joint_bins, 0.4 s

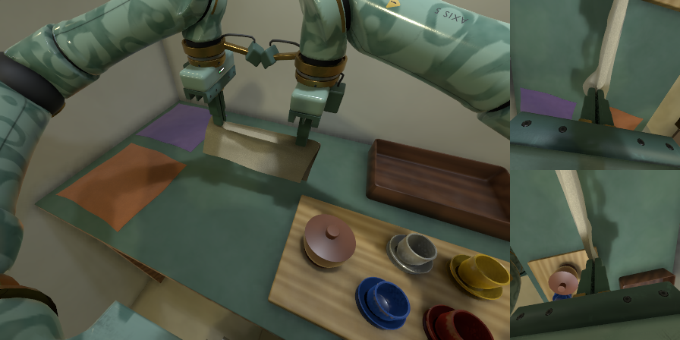R joints 113 0 -78 75 -133 127 121, 519 59 206, 7 1 -100, 100 0 7, 2. L joints 108 49 -72 105 145 -136 18, 517 243 209, 8 0 -100, -100 0 -8, 3. Torso joints 216. Base. Head 22 47. Camera 196 30 448, 63 25 -73, 37 -93 0

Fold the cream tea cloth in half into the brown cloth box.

125 162 130 152 123 132 113 1 131 92 122 111 116 135 139 2 128 128 128 128 128 128
